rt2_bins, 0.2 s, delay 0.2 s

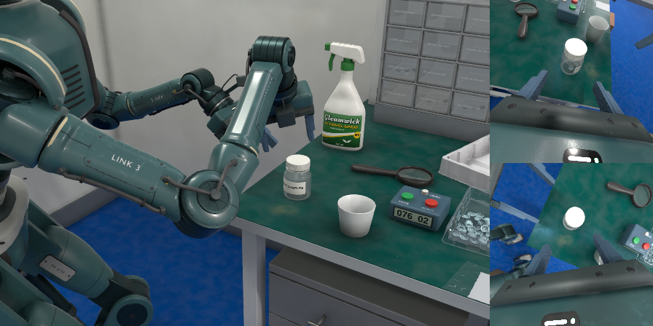R 515 -6 162, 23 32 -92, 97 -10 21, 80. L 486 111 89, 58 -54 -60, -68 -73 0, 88. Camera 251 -954 607, 16 88 -45, 98 -19 -2

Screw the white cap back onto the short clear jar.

0 128 128 128 128 128 128 69 128 128 128 128 128 128 52
